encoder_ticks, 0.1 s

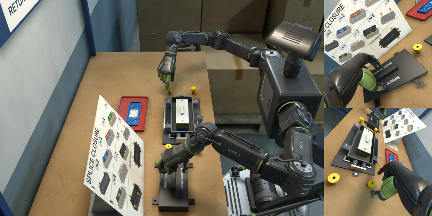R joints 88 50 -71 86 108 -77 -35, 521 -203 72, 1 0 -100, 33 94 0, 38, tips 15 11 124, 15 83 125, 7 44 74, -10 40 66, -21 39 60. L joints 125 73 -114 107 81 -65 37, 496 358 78, 0 0 -100, -100 0 0, 57, tips 15 -11 125, 24 -82 125, 7 -83 126, -10 -40 66, -21 -39 59. Torso joints 241. Base. Camera 491 1135 996, 4 -78 -63, -100 -3 -2
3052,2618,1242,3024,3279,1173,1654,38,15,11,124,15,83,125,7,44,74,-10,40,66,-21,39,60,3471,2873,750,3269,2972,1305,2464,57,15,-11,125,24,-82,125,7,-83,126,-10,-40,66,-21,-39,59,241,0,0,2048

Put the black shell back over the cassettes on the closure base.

3052,2618,1242,3024,3279,1173,1654,38,15,10,124,15,82,125,7,44,74,-10,40,66,-21,39,60,3441,2880,742,3277,2945,1335,2476,35,15,-22,125,24,-70,125,7,-71,125,-10,-40,66,-21,-39,59,241,0,0,2048
